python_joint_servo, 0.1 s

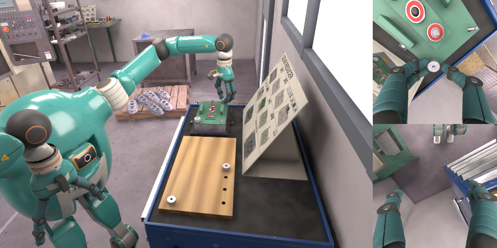R joints 110 68 -55 122 114 -103 -6, 367 -150 1074, 0 0 -100, 0 100 0, 126, tips 0 -75 146, 12 74 147, -12 74 147. L joints 116 120 -93 92 -75 97 153, 349 594 1040, 0 0 -100, -92 40 0, 24, tips 0 21 145, 12 -19 147, -12 -20 147. Torso joints 435. Base. Camera 842 -281 1534, -54 66 -52, 80 59 -8
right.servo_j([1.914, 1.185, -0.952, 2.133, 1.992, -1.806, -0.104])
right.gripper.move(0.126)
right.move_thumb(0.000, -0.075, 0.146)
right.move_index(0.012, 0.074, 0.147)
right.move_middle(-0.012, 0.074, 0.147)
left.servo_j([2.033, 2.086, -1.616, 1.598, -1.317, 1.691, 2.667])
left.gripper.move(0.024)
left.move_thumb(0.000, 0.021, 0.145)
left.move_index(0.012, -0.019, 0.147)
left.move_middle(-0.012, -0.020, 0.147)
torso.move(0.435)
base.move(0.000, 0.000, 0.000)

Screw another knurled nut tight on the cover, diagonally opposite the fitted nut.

right.servo_j([1.909, 1.184, -0.954, 2.134, 1.989, -1.803, -0.106])
left.servo_j([2.109, 2.090, -1.683, 1.604, -1.330, 1.693, 2.887])
left.gripper.move(0.016)
left.move_thumb(0.000, 0.016, 0.145)
left.move_index(0.012, -0.017, 0.146)
left.move_middle(-0.012, -0.015, 0.147)
torso.move(0.436)
